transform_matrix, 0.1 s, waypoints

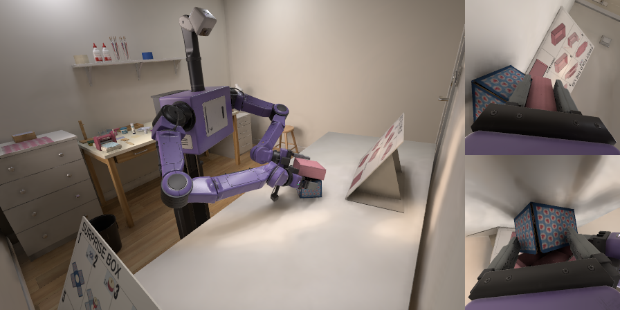R 526 -28 64, 39 78 -50, -89 45 0, 94. L 514 87 94, 92 29 -25, 16 29 94, 47. Camera 672 -899 552, -44 82 -37, 90 44 -9
right matrix: -0.221 -0.895 0.389 0.526 -0.445 0.447 0.776 -0.028 -0.868 -0.002 -0.497 0.064; gripper: 0.094
left matrix: -0.348 0.164 0.923 0.514 0.911 0.293 0.292 0.087 -0.223 0.942 -0.252 0.094; gripper: 0.047

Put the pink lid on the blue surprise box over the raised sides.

right matrix: -0.219 -0.898 0.381 0.526 -0.448 0.439 0.778 -0.028 -0.867 -0.001 -0.499 0.062
left matrix: -0.337 0.100 0.936 0.513 0.929 0.195 0.314 0.084 -0.151 0.976 -0.158 0.092; gripper: 0.035
